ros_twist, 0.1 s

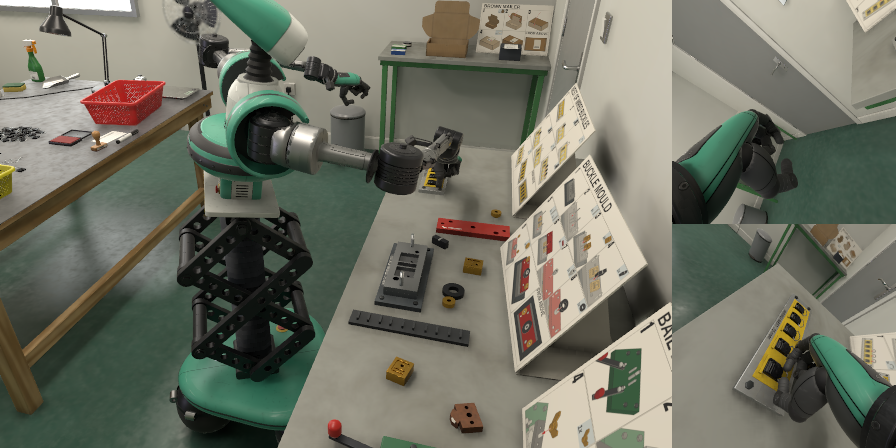R 569 -13 9, 1 1 -100, 45 89 2, 2, tips 17 34 105, 19 59 105, 6 43 70, -10 40 62, -21 39 56. L 441 468 128, 37 24 -90, -92 -4 -39, 14, tips 17 -27 106, 17 -67 108, 6 -44 74, -10 -40 66, -21 -39 60. Base. Camera -50 -1347 731, 19 84 -51, 98 -22 -1

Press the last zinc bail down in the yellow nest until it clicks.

right_twist: {linear: {x: 0.001, y: -0.003, z: 0.056}, angular: {x: 0.00, y: 0.00, z: 0.00}}
right_gripper: {position: 0.000}
right_thumb: {thumb_x: 0.000, thumb_y: 0.000, thumb_z: 0.000}
right_index: {index_x: 0.000, index_y: 0.000, index_z: 0.000}
right_middle: {middle_x: 0.000, middle_y: 0.000, middle_z: -0.015}
right_ring: {ring_x: 0.001, ring_y: -0.001, ring_z: -0.014}
right_little: {little_x: -0.006, little_y: -0.010, little_z: -0.008}
left_twist: {linear: {x: 0.000, y: 0.000, z: 0.000}, angular: {x: 0.00, y: 0.00, z: 0.00}}
left_gripper: {position: 0.014}
left_thumb: {thumb_x: 0.000, thumb_y: 0.000, thumb_z: 0.000}
left_index: {index_x: 0.000, index_y: 0.000, index_z: 0.000}
left_middle: {middle_x: 0.000, middle_y: 0.000, middle_z: 0.000}
left_ring: {ring_x: 0.000, ring_y: 0.000, ring_z: 0.000}
left_little: {little_x: 0.000, little_y: 0.000, little_z: 0.000}
cmd_vel: {linear: {x: 0.000, y: 0.000}, angular: {z: 0.00}}
